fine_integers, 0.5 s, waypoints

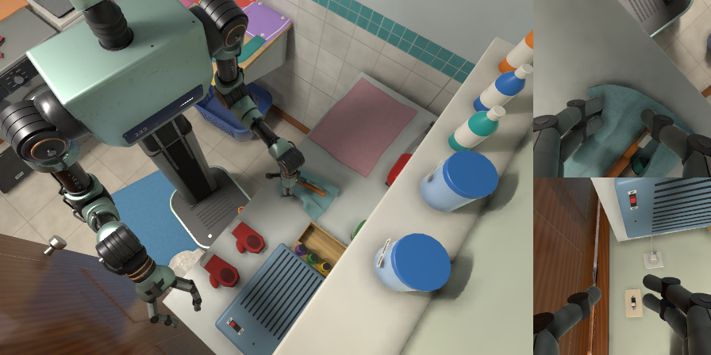R 511 -260 1211, 77 0 -64, 0 100 0, 45, tips 0 -32 145, 12 31 146, -12 30 146. L 350 246 888, 0 0 -100, -78 62 0, 40, tips 0 29 146, 12 -28 147, -12 -28 147. Base. Camera 617 -85 2033, -28 24 -93, 65 76 0
51090,-26046,121116,-3,22703,7,4527,0,-3200,14524,1152,3065,14647,-1152,3009,14637,34995,24578,88792,-13673,28260,-3,3972,0,2905,14552,1152,-2800,14696,-1151,-2755,14685,0,0,0

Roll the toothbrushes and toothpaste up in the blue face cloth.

51093,-26027,121125,-3,22704,8,4537,0,-3209,14520,1151,3097,14679,-1152,3105,14609,35039,24563,87948,-13675,28263,-3,3959,0,2916,14548,1152,-2812,14689,-1152,-2783,14685,-32,-37,-7
